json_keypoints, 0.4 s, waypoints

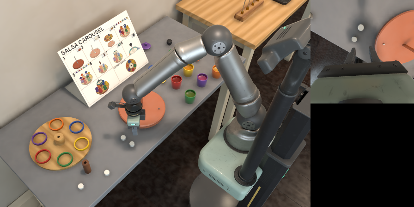R 394 302 85, 0 0 -100, 66 -75 0, 40. Base. Camera -180 816 1203, 42 -47 -78, -74 -67 0
{"arm": {"points": [394.3, 302.3, 205.4, 374.1, 324.6, 85.4, 413.8, 279.2, 85.4]}, "base": [0.0, 0.0, 0.000]}

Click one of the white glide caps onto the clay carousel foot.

{"arm": {"points": [385.1, 336.6, 190.0, 364.6, 358.2, 69.9, 406.5, 314.9, 70.1]}, "base": [0.0, -0.1, 0.000]}
